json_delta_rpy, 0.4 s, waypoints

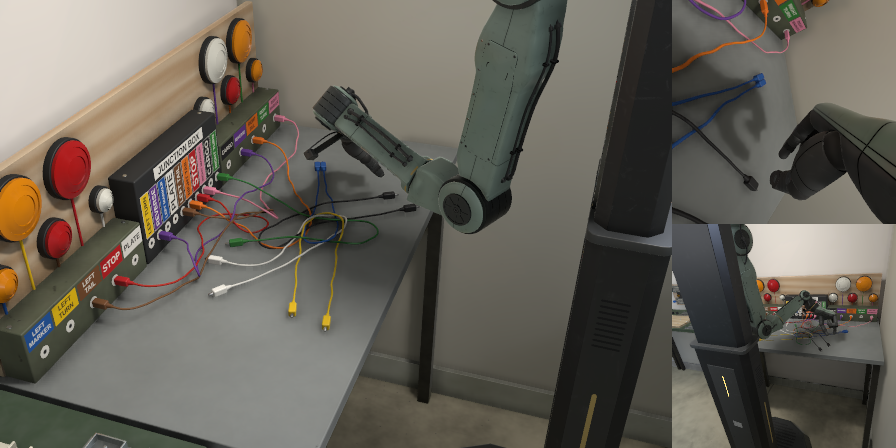R 404 -324 74, -47 -29 -83, 51 -86 1, 10, tips 19 35 149, 21 77 151, 8 52 89, -13 48 80. Base. Camera -56 1116 880, 30 -79 -54, -94 -35 -1

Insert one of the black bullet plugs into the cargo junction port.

{"arm": {"position": {"x": -27.4, "y": 9.1, "z": -6.9}, "rotation": {"roll": -2.9, "pitch": 5.4, "yaw": 2.5}, "thumb": {"thumb_x": -0.4, "thumb_y": 0.6, "thumb_z": -0.1}, "index": {"index_x": -0.1, "index_y": -0.7, "index_z": 0.0}, "middle": {"middle_x": 0.0, "middle_y": 0.1, "middle_z": 0.2}, "ring": {"ring_x": 0.0, "ring_y": 0.1, "ring_z": -0.6}}}
